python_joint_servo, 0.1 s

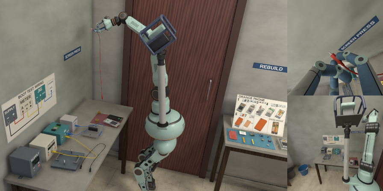R joints 22 -2 64 44 58 138, 557 -53 1542, 87 26 -42, -40 -12 -91, 16, tips 0 25 106, 12 4 144, -9 2 142. Torso joints 278. Base. Camera -255 1909 2006, 17 -88 -43, -97 -22 8
arm.servo_j([0.388, -0.033, 1.121, 0.767, 1.020, 2.401])
arm.gripper.move(0.016)
arm.move_thumb(0.000, 0.025, 0.106)
arm.move_index(0.012, 0.004, 0.144)
arm.move_middle(-0.009, 0.002, 0.142)
torso.move(0.278)
base.move(0.000, 0.000, 0.000)

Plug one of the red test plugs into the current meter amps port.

arm.servo_j([0.449, -0.077, 1.170, 0.806, 1.043, 2.366])
arm.gripper.move(0.001)
arm.move_thumb(0.000, 0.025, 0.107)
arm.move_index(0.000, 0.002, 0.138)
arm.move_middle(0.002, 0.001, 0.136)
